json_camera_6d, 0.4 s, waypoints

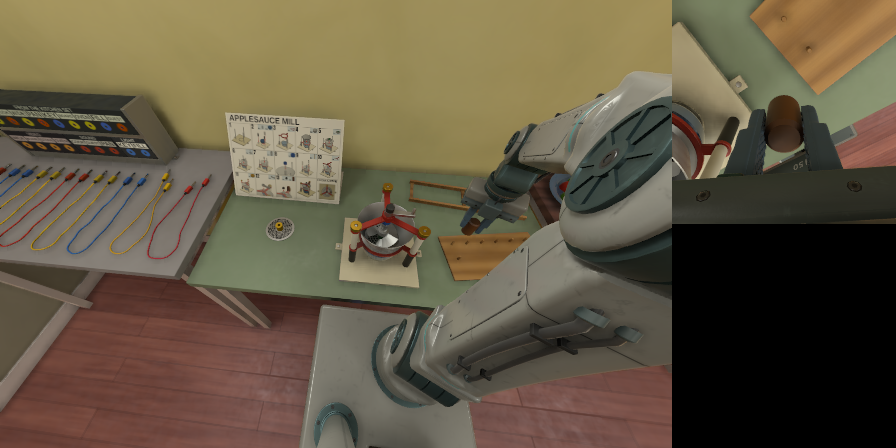R 343 3 564, 1 58 81, 84 44 -32, 26. Base. Camera 651, 0 -59 -81
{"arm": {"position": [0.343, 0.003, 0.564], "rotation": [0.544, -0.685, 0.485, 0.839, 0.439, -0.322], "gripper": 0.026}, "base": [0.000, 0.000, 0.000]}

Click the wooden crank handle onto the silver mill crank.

{"arm": {"position": [0.219, -0.078, 0.500], "rotation": [0.470, -0.718, 0.513, 0.883, 0.378, -0.280], "gripper": 0.016}, "base": [0.000, 0.000, 0.000]}
